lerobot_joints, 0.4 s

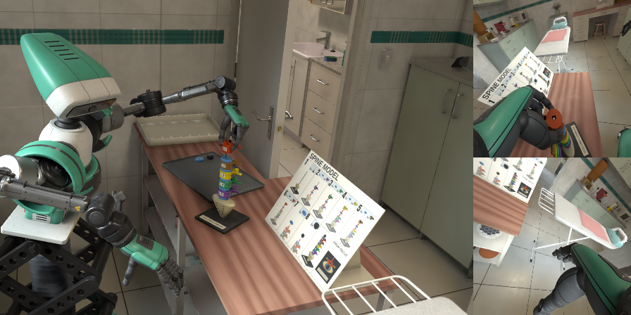R joints 54 133 -50 126 114 -39 2, 370 -456 228, 0 0 -100, 100 0 0, 96, tips 15 -12 123, 21 106 124, 4 106 125, -13 107 122, -28 104 102. L joints 96 56 -63 87 111 -80 -1, 539 193 303, -25 -28 -93, -76 66 1, 24, tips 15 -20 124, 15 -73 125, 7 -45 63, -10 -43 56, -22 -42 51. Torso joints 210. Base. Camera 495 -1348 958, 5 91 -41, 100 -2 7
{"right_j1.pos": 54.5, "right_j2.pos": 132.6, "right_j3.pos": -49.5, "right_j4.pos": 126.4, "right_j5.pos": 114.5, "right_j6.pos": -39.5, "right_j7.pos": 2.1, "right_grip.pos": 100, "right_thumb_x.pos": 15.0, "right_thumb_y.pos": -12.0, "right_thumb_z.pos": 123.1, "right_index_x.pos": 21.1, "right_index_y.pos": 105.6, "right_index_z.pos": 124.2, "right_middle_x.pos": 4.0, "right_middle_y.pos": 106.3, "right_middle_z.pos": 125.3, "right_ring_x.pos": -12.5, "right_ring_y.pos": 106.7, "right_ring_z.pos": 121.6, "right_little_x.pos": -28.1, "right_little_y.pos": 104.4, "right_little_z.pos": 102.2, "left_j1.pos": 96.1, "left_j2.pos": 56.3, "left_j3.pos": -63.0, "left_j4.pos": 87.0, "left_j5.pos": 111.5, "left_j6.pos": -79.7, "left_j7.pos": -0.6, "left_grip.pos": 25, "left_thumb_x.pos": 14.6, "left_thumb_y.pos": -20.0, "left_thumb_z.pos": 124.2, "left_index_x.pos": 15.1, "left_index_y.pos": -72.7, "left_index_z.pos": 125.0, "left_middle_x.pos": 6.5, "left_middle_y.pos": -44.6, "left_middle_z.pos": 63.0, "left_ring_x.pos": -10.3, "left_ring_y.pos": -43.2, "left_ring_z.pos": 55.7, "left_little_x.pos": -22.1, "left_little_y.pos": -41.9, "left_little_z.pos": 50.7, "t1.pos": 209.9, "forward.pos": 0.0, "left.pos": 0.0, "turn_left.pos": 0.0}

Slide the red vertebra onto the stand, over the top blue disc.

{"right_j1.pos": 54.5, "right_j2.pos": 132.6, "right_j3.pos": -49.6, "right_j4.pos": 126.4, "right_j5.pos": 114.5, "right_j6.pos": -39.5, "right_j7.pos": 2.0, "right_grip.pos": 100, "right_thumb_x.pos": 14.9, "right_thumb_y.pos": -12.0, "right_thumb_z.pos": 123.1, "right_index_x.pos": 21.1, "right_index_y.pos": 105.6, "right_index_z.pos": 124.3, "right_middle_x.pos": 3.9, "right_middle_y.pos": 106.3, "right_middle_z.pos": 125.3, "right_ring_x.pos": -12.6, "right_ring_y.pos": 106.7, "right_ring_z.pos": 121.6, "right_little_x.pos": -28.2, "right_little_y.pos": 104.3, "right_little_z.pos": 102.2, "left_j1.pos": 92.7, "left_j2.pos": 57.6, "left_j3.pos": -63.2, "left_j4.pos": 89.0, "left_j5.pos": 110.8, "left_j6.pos": -76.8, "left_j7.pos": -1.8, "left_grip.pos": 9, "left_thumb_x.pos": 15.5, "left_thumb_y.pos": -29.1, "left_thumb_z.pos": 123.2, "left_index_x.pos": 16.0, "left_index_y.pos": -63.7, "left_index_z.pos": 124.0, "left_middle_x.pos": 6.5, "left_middle_y.pos": -44.7, "left_middle_z.pos": 62.9, "left_ring_x.pos": -10.7, "left_ring_y.pos": -42.8, "left_ring_z.pos": 55.3, "left_little_x.pos": -21.4, "left_little_y.pos": -41.1, "left_little_z.pos": 51.3, "t1.pos": 209.8, "forward.pos": 0.0, "left.pos": 0.0, "turn_left.pos": 0.0}
